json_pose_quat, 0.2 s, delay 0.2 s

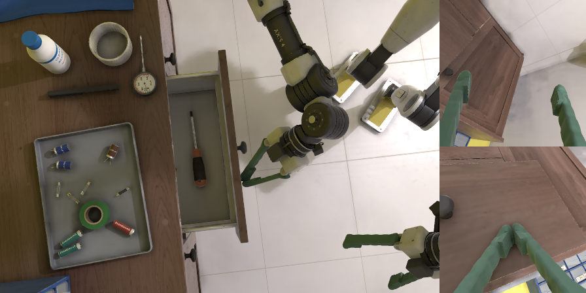R 670 -195 155, 72 -18 -67, 42 88 22, 0. L 649 120 247, 47 -17 -87, 5 98 -17, 124. Camera 743 -234 1147, -9 -6 -99, -62 78 1
{"right": {"position": [0.670, -0.195, 0.155], "rotation": [0.408, 0.245, 0.879, 0.011], "gripper": 0.000}, "left": {"position": [0.649, 0.120, 0.247], "rotation": [0.243, 0.001, 0.966, -0.089], "gripper": 0.124}}

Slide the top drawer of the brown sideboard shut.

{"right": {"position": [0.730, -0.257, 0.156], "rotation": [0.414, 0.248, 0.876, 0.010]}, "left": {"position": [0.650, 0.120, 0.246], "rotation": [0.243, 0.001, 0.966, -0.088]}}
